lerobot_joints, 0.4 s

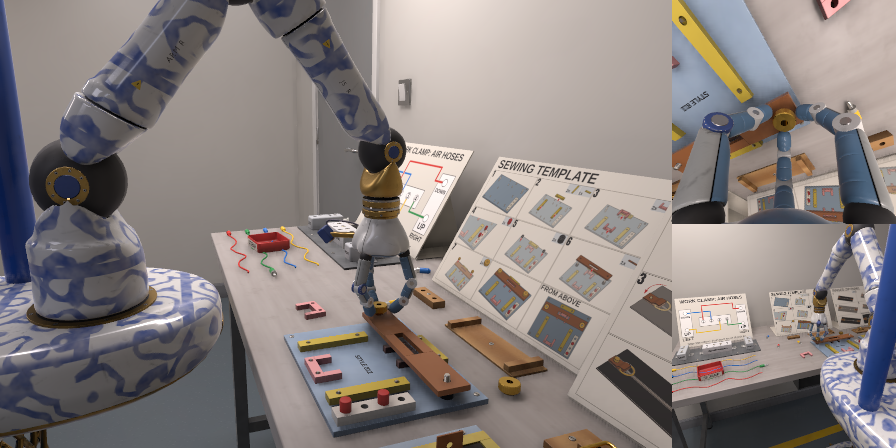R joints 6 31 8 113 -7 36 -24, 483 0 50, 0 0 -100, 86 51 0, 32, tips 0 -24 146, 21 12 146, -21 12 147. Torso joints 535. Base. Camera 177 -697 360, 31 93 -22, 95 -32 0
{"j1.pos": 6.4, "j2.pos": 31.4, "j3.pos": 7.8, "j4.pos": 113.3, "j5.pos": -7.2, "j6.pos": 35.8, "j7.pos": -24.4, "grip.pos": 23, "thumb_x.pos": 0.0, "thumb_y.pos": -24.1, "thumb_z.pos": 146.3, "index_x.pos": 20.9, "index_y.pos": 12.0, "index_z.pos": 146.2, "middle_x.pos": -20.9, "middle_y.pos": 12.3, "middle_z.pos": 146.6, "t1.pos": 534.7, "forward.pos": 0.0, "left.pos": 0.0, "turn_left.pos": 0.0}

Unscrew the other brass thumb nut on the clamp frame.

{"j1.pos": -4.9, "j2.pos": 31.2, "j3.pos": -5.8, "j4.pos": 113.4, "j5.pos": 4.8, "j6.pos": 35.7, "j7.pos": 19.3, "grip.pos": 24, "thumb_x.pos": 0.0, "thumb_y.pos": -24.7, "thumb_z.pos": 146.7, "index_x.pos": 21.5, "index_y.pos": 12.3, "index_z.pos": 146.8, "middle_x.pos": -21.3, "middle_y.pos": 12.4, "middle_z.pos": 146.7, "t1.pos": 534.7, "forward.pos": 0.0, "left.pos": 0.0, "turn_left.pos": 0.0}
